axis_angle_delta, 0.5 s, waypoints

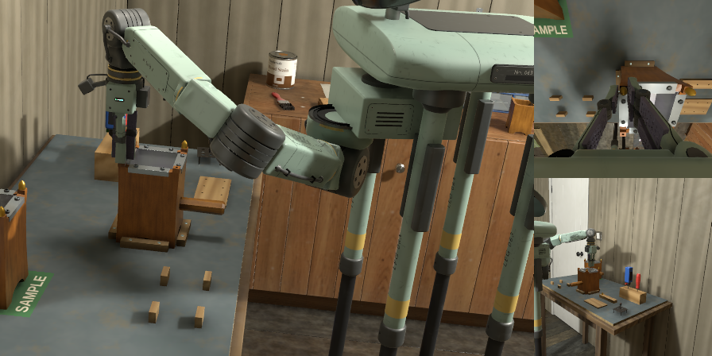R 642 -63 213, 0 0 -100, -26 -97 0, 14. Base. Camera 743 1423 816, -24 -89 -39, -97 21 10

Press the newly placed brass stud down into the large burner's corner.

position: 0.0 0.0 1.0; gripper: 1.6
base: 0.0 0.0 0.0
